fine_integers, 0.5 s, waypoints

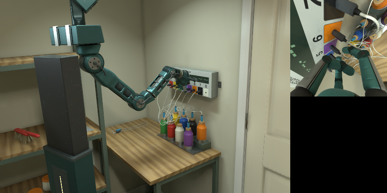R 698 -192 386, 64 13 -76, -69 54 -48, 30, tips 0 29 106, 17 10 152, -18 10 152. Base. Camera -727 -948 755, 77 59 -25, 60 -80 -5
69781,-19248,38634,-12272,21255,-2806,2997,0,2920,10594,1746,1008,15236,-1775,1025,15242,0,0,0

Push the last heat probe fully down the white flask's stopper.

66330,-19345,41842,-12272,21252,-2809,2955,0,2909,10600,1750,1047,15196,-1752,969,15287,17,0,0
